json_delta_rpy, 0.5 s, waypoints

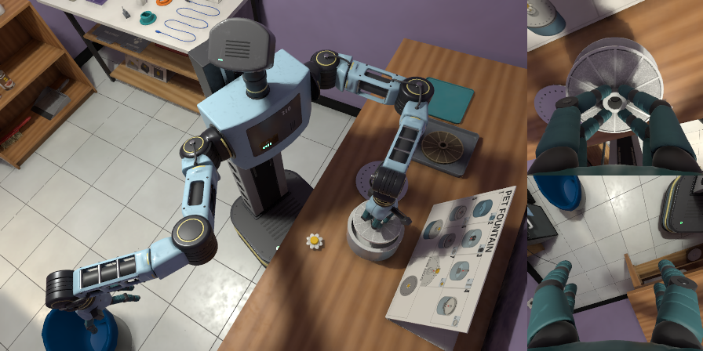R 216 -671 226, 0 0 -100, 0 100 0, 112, tips 19 -66 131, 19 66 131, -19 66 131, -19 -66 131. L 474 80 147, 0 0 -100, 1 -100 0, 8, tips 19 12 131, 19 -13 130, -19 -12 130, -19 11 130. Base. Camera 712 -353 1201, -48 22 -85, 60 78 -14

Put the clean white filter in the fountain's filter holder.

{"right": {"position": {"x": -0.2, "y": 0.2, "z": 0.1}, "rotation": {"roll": -0.1, "pitch": -0.1, "yaw": 0.0}}, "left": {"position": {"x": 0.1, "y": -0.3, "z": -14.8}, "grip": 0.00, "thumb": {"thumb_x": -0.9, "thumb_y": -5.8, "thumb_z": -1.8}, "index": {"index_x": 2.0, "index_y": 7.3, "index_z": -2.6}, "middle": {"middle_x": 2.0, "middle_y": 7.9, "middle_z": -3.2}, "ring": {"ring_x": 2.0, "ring_y": -6.5, "ring_z": -2.2}}, "base": {"forward": 0.0, "left": -0.1, "turn_left": 0.0}}
